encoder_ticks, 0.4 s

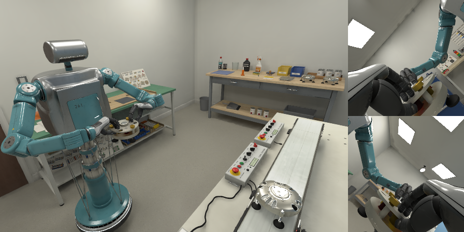R joints 49 34 -42 86 128 -61 -72, 476 -56 310, 0 73 -68, 0 68 73, 13, tips 15 30 124, 23 56 125, 6 59 125. L joints 47 33 -38 86 126 -64 -71, 476 63 312, 0 -73 -68, 0 68 -73, 13, tips 15 -28 124, 23 -54 125, 5 -56 124. Torso joints 410. Base. Camera 1215 -545 739, -54 74 -41, 82 58 -4
2605,2437,1566,3023,3506,1357,1229,13,15,30,124,23,56,125,6,59,125,2584,2429,1615,3022,3476,1320,1245,13,15,-28,124,23,-54,125,5,-56,124,410,0,0,2048

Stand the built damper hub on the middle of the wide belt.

2612,2441,1563,3021,3502,1354,1236,0,18,56,114,22,49,122,6,55,125,2596,2428,1606,3023,3465,1324,1258,0,17,-54,114,22,-52,124,5,-48,121,411,12,-16,2074
